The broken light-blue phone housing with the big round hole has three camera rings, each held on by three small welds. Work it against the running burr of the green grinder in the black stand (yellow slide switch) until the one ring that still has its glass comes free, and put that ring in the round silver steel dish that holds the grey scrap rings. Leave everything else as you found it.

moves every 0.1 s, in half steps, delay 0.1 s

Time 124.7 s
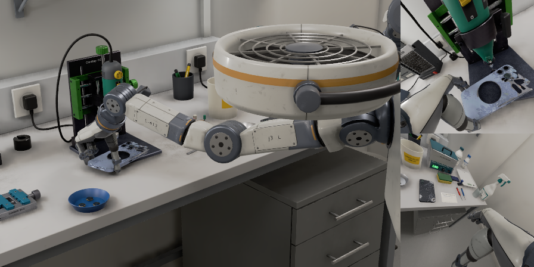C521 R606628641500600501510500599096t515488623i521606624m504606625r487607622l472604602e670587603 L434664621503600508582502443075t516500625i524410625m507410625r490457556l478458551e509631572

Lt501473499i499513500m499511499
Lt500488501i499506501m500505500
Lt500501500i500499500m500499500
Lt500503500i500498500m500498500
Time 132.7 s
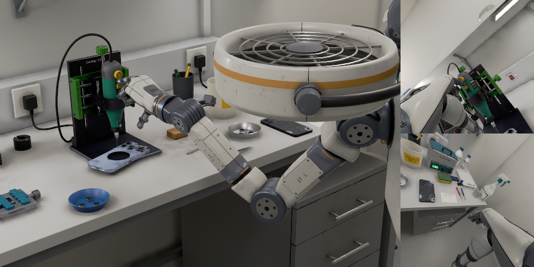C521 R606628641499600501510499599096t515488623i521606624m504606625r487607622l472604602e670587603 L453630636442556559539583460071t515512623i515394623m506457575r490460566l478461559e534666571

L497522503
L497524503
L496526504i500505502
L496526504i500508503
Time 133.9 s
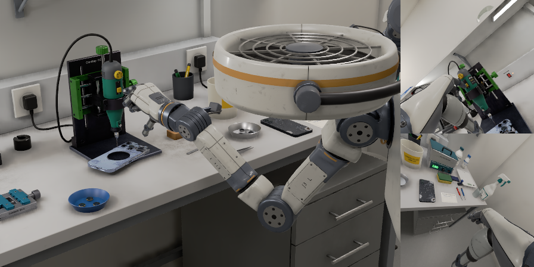C521 R606628641500600500510500599096t515488623i521606624m504606625r487607622l472604602e670587603 L457634632442557559540582459069t515512623i515399625m506457575r490460566l478461559e537669568

L500500500
hold
hold
hold
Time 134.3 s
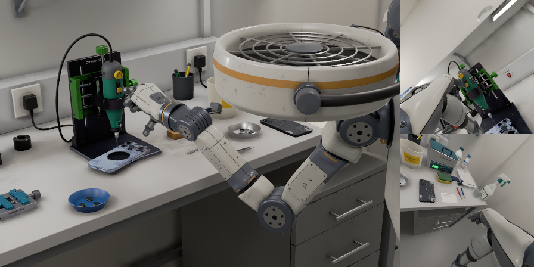C521 R606628641500600501510500599096t515488623i521606624m504606625r487607622l472604602e670587603 L457634632442557558540582459070t515512623i515396624m506457575r490460566l478461559e537669568

hold
hold
hold
hold
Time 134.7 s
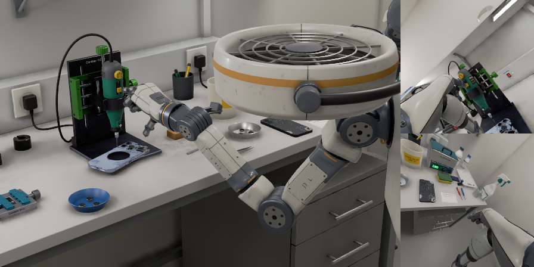C521 R606628641500600501510500599096t515488623i521606624m504606625r487607622l472604602e670587603 L457634632442557558540582459070t515512623i515396624m506457575r490460566l478461559e537669568

hold
hold
L518506493t500495501i500505501
L540512486501500499500t500489501i500512501
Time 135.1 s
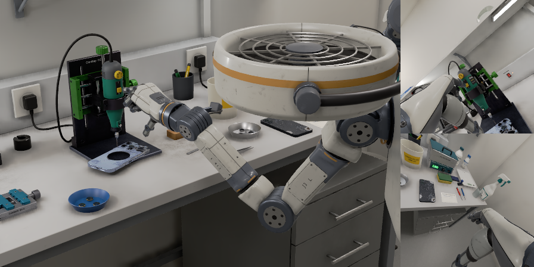C521 R606628641500600501510500599096t515488623i521606624m504606625r487607622l472604602e670587603 L457634632442557559540582459070t515512623i515397624m506457575r490460566l478461559e537669568

L548518486503494494500t500486501i500512501
L542522489504486487500t500488498i500507499
L524520499507478482500t500489492i500508490
L504518507510474479500t500487483i500509485
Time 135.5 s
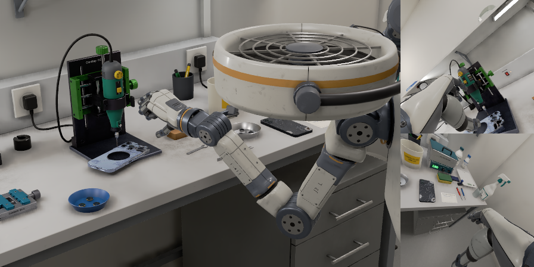C521 R606628641500600501510500599096t515488623i521606624m504606625r487607622l472604602e670587603 L466638629442559556548580464047t516496624i515411626m506457575r490460566l478461559e547674569

L493516513510472479500t500490485i501510484
L493518513508472477500t500489489i501509490e548470579
L493516513508472477500t501489496i501510496e548464579
L492518511508472477500e544458572
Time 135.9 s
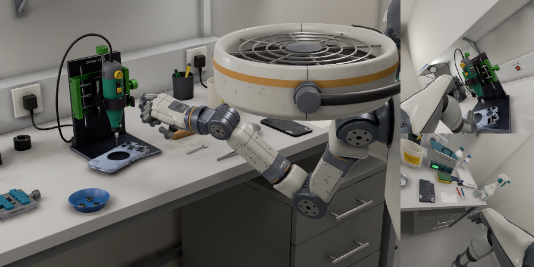C521 R606628641500600501510499599096t515488623i521606624m504606625r487607622l472604602e670587603 L465641631441564549566573483026t516482607i516424608m506457575r490460566l478461559e559670585

L493516510510474479500t501496499i501504498m500500498r500500499l501500499e540454565
L494516511510474479500t500501500i500504500m500500499r500501500l501500500
L492518511508472477500r500500501
L492516511507472479500t500499501i500502501r500500501
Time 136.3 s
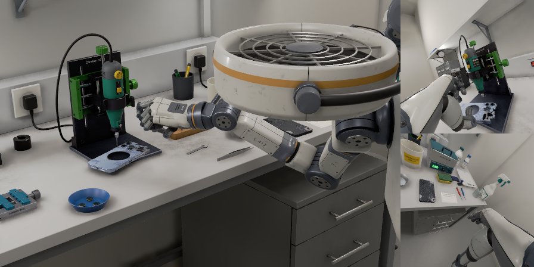C521 R606628641500600501510499599096t515488623i521606624m504606625r487607622l472604602e670587603 L463645633443570543578562503017t517476606i517431607m506457574r490460566l479461559e567660599

L493516510507472479500t500496499i501505498r500500499
L494516511508472477500t501488496i502511495m500500497r500500497l500500498
L494516511510472479500t500498499i500502499m500499500r500500499l500499500
L493516510508472480500t500502501i499496502m500499501r500500501l500500501
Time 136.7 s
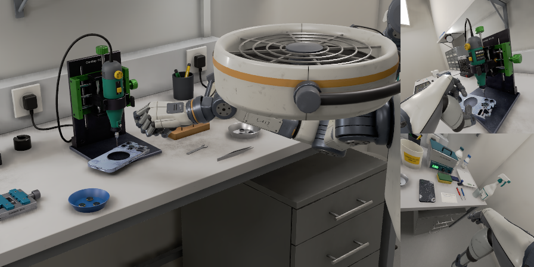C521 R606628641500600501510500599096t515488623i521606624m504606625r487607622l472604602e670587603 L462648635447576537585548524007t517470605i518439605m506457572r490460565l479461558e571646610

L492514511507472479500t500505502m500500502
L490514510508472477500m500500501
L492514508510472479500
L492514508510472479500
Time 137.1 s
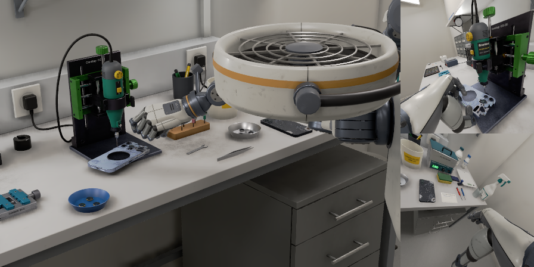C521 R606628641500600501510500599096t515488623i521606624m504606625r487607622l472604602e670587603 L460652637452582532584532544014t517474606i517433608m506457574r490460566l479461560e569634615

L492514508508472477500
L489514508508472477500
L490514510510472479500
L492514511510472479500
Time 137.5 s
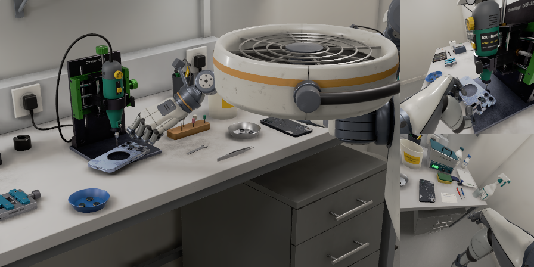C521 R606628641500600501510500599096t515488623i521606624m504606625r487607622l472604602e670587603 L458655639460587529577515562014t517474606i517433608m506456574r490460566l479461560e561630616

L489514514508474480500
L483514517507480484500
L480514523506488492500
L480512525504496496500
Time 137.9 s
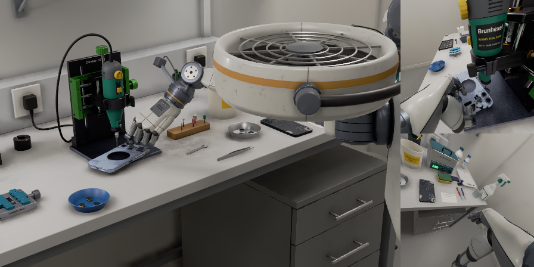C521 R606628641500600501510500599096t515488623i521606624m504606625r487607622l472604602e670587603 L455658642466590528566501575014t517474606i517433608m506456574r490460566l479461560e549624614

L489508517
L496502507500500500500
hold
hold
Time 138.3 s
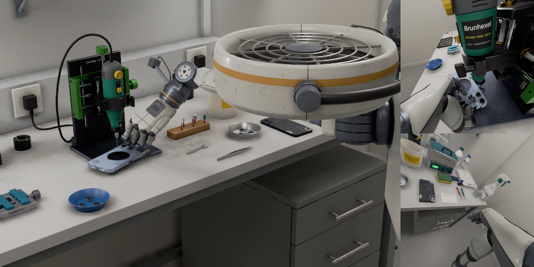C521 R606628641500600501510500599096t515488623i521606624m504606625r487607622l472604602e670587603 L453660645466590528565500576014t517474606i517433608m506456574r490460566l479461560e542623612

hold
L497502503
L493504504
L490504504
L490504504
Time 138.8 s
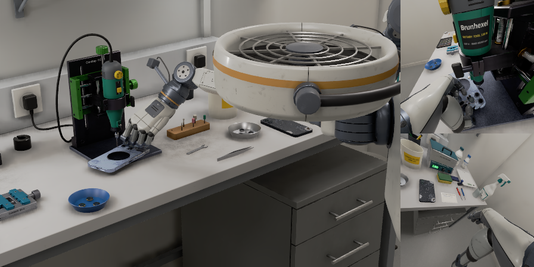C521 R606628641500600501510500599096t515488623i521606624m504606625r487607622l472604602e670587603 L452660646466590528565500576014t517474606i517433608m506456574r490460566l479461560e541622611

L492506506
L490506504
L490504504
L492504506
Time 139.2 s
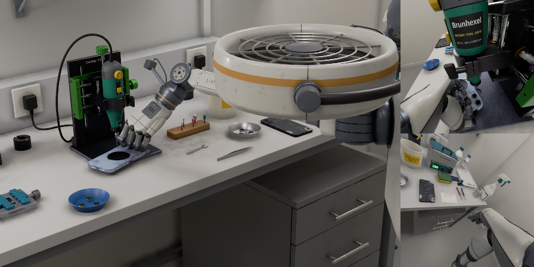C521 R606628641500600501510500599096t515488623i521606624m504606625r487607622l472604602e670587603 L450662647466590528565500576014t517474606i517433608m506456574r490460566l479461560e536621608

L493506504
L494506500
L496504499
L499506499
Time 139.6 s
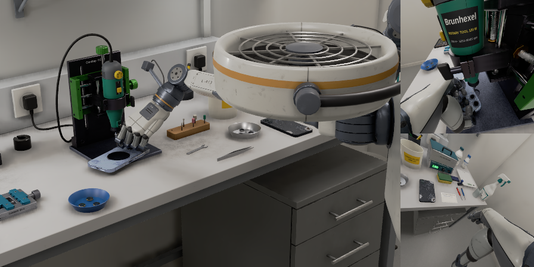C521 R606628641500600501510500599096t515488623i521606624m504606625r487607622l472604602e670587603 L448663647467590528565500576014t517474606i517433608m506456574r490460566l479461560e531619605

L499506499
L499508499
L497506497
L499506496
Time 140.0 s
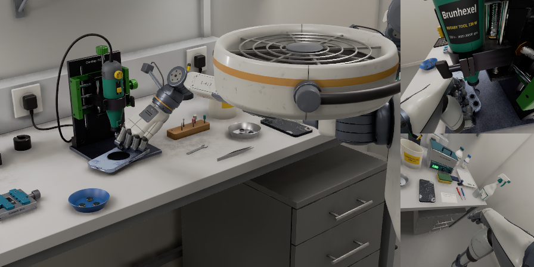C521 R606628641500600501510500599096t515488623i521606624m504606625r487607622l472604602e670587603 L448664647467590529565500576014t517474606i517433608m506456574r490460566l479461560e531620605

L499506496
L499508499
L501500501
hold
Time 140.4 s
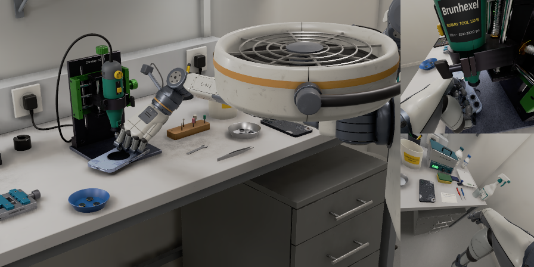C521 R606628641499600501510499599096t515488623i521606624m504606625r487607622l472604602e670587603 L448665646466590529565500576014t517474606i517434607m506456574r490460566l479461560e531621605

Li500499500
Li500499500
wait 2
L500502500
L500504500t500495500i500504500
hold
Li500504500
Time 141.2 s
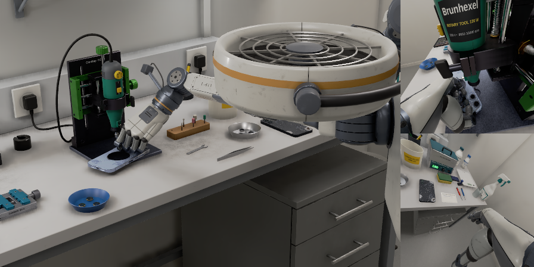C521 R606628641500600501510500599096t515488623i521606624m504606625r487607622l472604602e670587603 L448665646466590529565500576013t518473606i517433607m506456574r490460566l479461560e531621605

Li501504500
Li501504500
Lt500499500i501504500
Lt500498500i500504500
